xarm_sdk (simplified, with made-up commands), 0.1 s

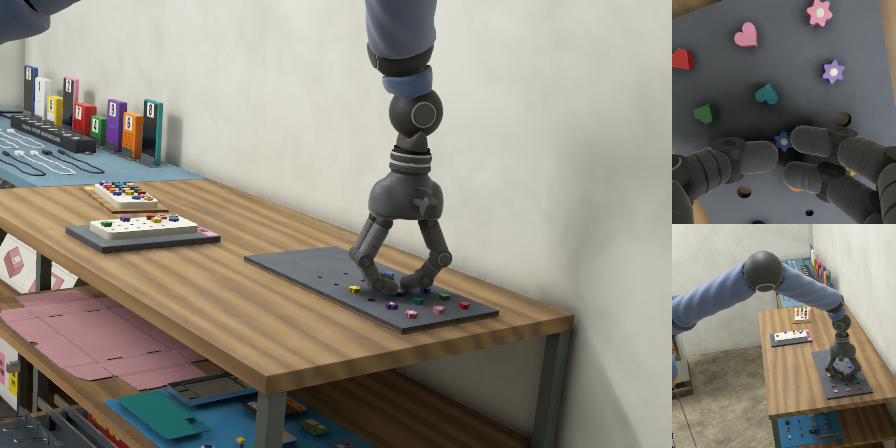R 364 -887 18, 0 0 -100, -12 99 0, 6, tips 0 -16 159, 15 15 161, -15 10 159. Base. Camera -1001 -502 429, 95 -20 -22, -18 -98 9
arm.set_servo_cartesian([364.1, -887.5, 17.6, -179.9, 0.1, -173.3])
arm.set_gripper_position(35)
arm.move_thumb(0.0, -16.3, 158.9)
arm.move_index(15.2, 14.5, 160.7)
arm.move_middle(-15.2, 10.2, 159.3)
base.move(0.0, 0.0, 0.0)

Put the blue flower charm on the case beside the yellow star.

arm.set_gripper_position(16)
arm.move_thumb(0.0, -13.9, 157.8)
arm.move_index(15.2, 11.2, 159.3)
arm.move_middle(-15.2, 10.6, 159.0)
